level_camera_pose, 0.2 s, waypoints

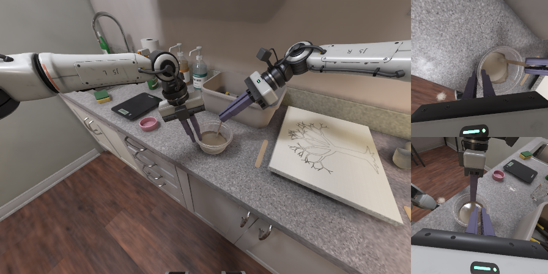R 63 291 393, -71 70 -3, -4 0 100, 8. L -34 360 358, 26 97 3, 96 -26 12, 14. Base. Head 0 45. Camera 413, 0 71 71, 100 0 0
R516573348429570497496500600008 L492590340526597503596474512014 B500500500 E500500

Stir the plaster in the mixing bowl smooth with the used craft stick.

R507573346429571497496500600000 L492590340526596503596474512000 B500500499
